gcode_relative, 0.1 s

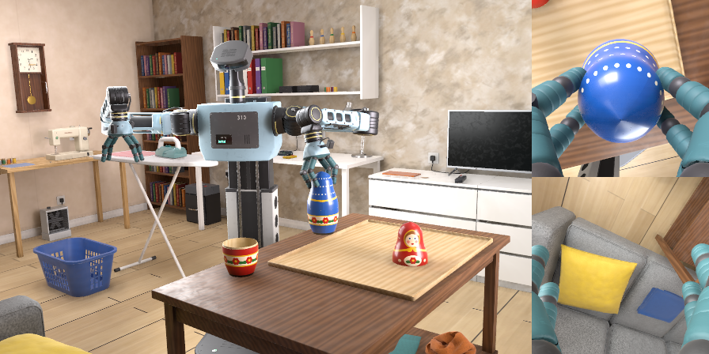R 391 -337 1105, 0 0 -100, 0 100 0, 112, tips 19 -66 131, 19 66 131, -19 66 131, -19 -66 131. L 406 382 1026, 17 19 -97, 72 -69 -1, 53, tips 19 35 131, 19 -34 131, -19 -35 131, -19 36 131. Base. Camera 2094 619 1339, -96 -24 -17, -24 97 -3

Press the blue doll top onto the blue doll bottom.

T2 G91 G1 X10.4 Y-21.2 Z2.6 A0.1 B-0.1 C-1.8 S38.1
